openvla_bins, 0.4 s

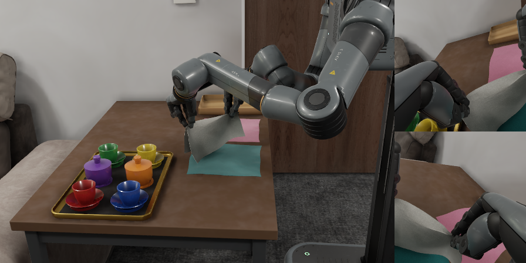R 100 -62 1357, -19 91 36, -49 -41 77, 0, tips 17 33 123, 24 48 124, 6 45 122, -14 43 56. L -26 -29 1290, 16 82 55, 49 41 -77, 0, tips 17 -34 122, 23 -46 123, 6 -47 122, -14 -43 56. Base. Camera 584, -4 -92 -38

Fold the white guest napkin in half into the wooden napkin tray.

128 128 128 128 128 128 0 128 128 128 128 128 128 128 128 128 128 128 128 128 128 128 128 129 128 1 128 128 128 128 128 128 128 128 128 128 128 128 128 128 80
